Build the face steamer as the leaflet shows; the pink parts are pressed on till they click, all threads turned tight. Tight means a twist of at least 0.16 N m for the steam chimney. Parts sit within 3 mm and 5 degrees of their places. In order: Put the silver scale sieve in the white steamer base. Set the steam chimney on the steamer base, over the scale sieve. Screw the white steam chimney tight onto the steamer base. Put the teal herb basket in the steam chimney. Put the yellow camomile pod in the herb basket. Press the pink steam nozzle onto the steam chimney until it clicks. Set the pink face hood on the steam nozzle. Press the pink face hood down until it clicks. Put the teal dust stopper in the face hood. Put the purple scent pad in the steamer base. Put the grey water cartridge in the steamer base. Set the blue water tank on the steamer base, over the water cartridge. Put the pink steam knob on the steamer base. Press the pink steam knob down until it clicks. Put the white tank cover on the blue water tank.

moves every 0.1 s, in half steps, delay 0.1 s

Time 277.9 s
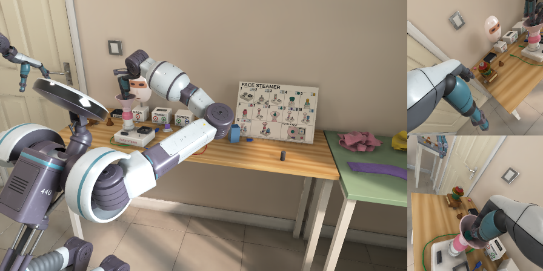C526 R406626599492599513448485584000t521551653i525567655m509554592e517621518 L296612600501600501453501412119t521514652i530370654m506370654e223644534

R501526502m500500496
R501526502t502516494i503481493m500500496
R501528504t503517494i504480492m500500496
Rm500500496
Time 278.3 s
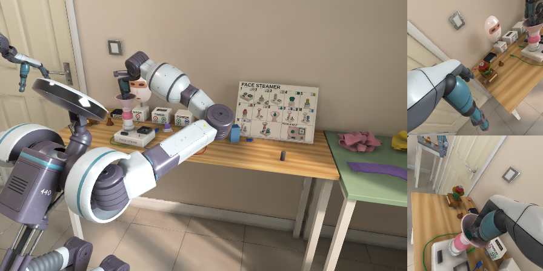C526 R406627599492599513448484584000t521553652i525567655m509554587e517622518 L296612600501600501453501412119t521514652i530370654m506370654e223644534

Rt503518493i503479491m500500496
R499526506497500499500t502519493i501478491m500500497
Rt503520492i501477490m500501497
R500524507t503520492
